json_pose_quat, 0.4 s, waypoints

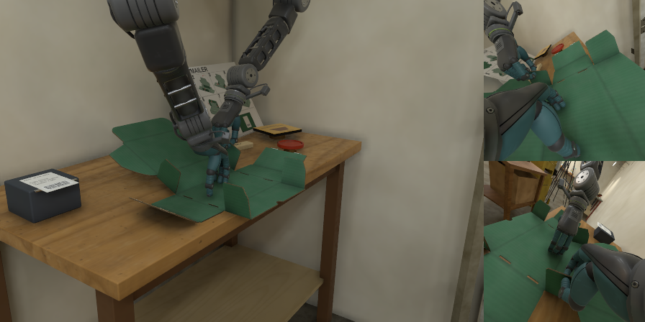R 78 -130 69, -3 -4 -100, -2 100 -4, 0, tips 17 41 105, 19 55 107, 6 44 70, -10 40 63. L 7 19 16, 1 -1 -100, -27 96 -1, 78, tips 15 0 124, 21 -92 125, 5 -92 125, -12 -94 122. Base. Camera -665 870 419, 55 -78 -30, -82 -57 1
{"right": {"position": [0.078, -0.130, 0.069], "rotation": [0.015, 0.011, -1.000, 0.019], "gripper": 0.000, "thumb": [0.017, 0.041, 0.105], "index": [0.019, 0.055, 0.107], "middle": [0.006, 0.044, 0.070], "ring": [-0.010, 0.040, 0.063]}, "left": {"position": [0.007, 0.019, 0.016], "rotation": [0.003, -0.136, 0.991, -0.004], "gripper": 0.078, "thumb": [0.015, 0.000, 0.124], "index": [0.021, -0.092, 0.125], "middle": [0.005, -0.092, 0.125], "ring": [-0.012, -0.094, 0.122]}, "base": [0.000, 0.000, 0.000]}

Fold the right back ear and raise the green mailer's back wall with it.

{"right": {"position": [0.040, -0.132, 0.056], "rotation": [-0.059, 0.011, -0.998, 0.032], "thumb": [0.019, 0.052, 0.099], "index": [0.021, 0.045, 0.101], "middle": [0.006, 0.044, 0.064], "ring": [-0.010, 0.040, 0.059]}, "left": {"position": [0.007, 0.023, 0.010], "rotation": [0.004, -0.137, 0.991, -0.001], "gripper": 0.076, "thumb": [0.015, -0.002, 0.125], "index": [0.021, -0.092, 0.126], "middle": [0.004, -0.093, 0.125]}}
